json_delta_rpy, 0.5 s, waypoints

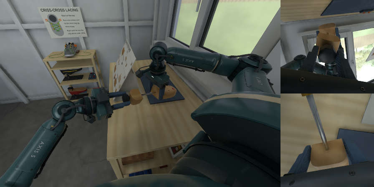R 381 -384 885, 0 -5 -100, 99 -11 1, 69. L 399 -216 928, -11 -97 -22, 90 -19 38, 39. Base. Head -39 39. Camera 96 -54 1230, 60 -49 -63, -63 -78 0

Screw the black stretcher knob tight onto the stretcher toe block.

{"right": {"position": {"x": -0.1, "y": 0.1, "z": 1.9}, "rotation": {"roll": -0.2, "pitch": -0.1, "yaw": -0.1}, "grip": 0.54}, "left": {"position": {"x": 0.4, "y": 0.4, "z": -0.4}, "rotation": {"roll": -0.3, "pitch": -2.1, "yaw": -0.5}, "grip": 0.00}, "base": {"forward": 0.0, "left": -0.1, "turn_left": 0.0}}
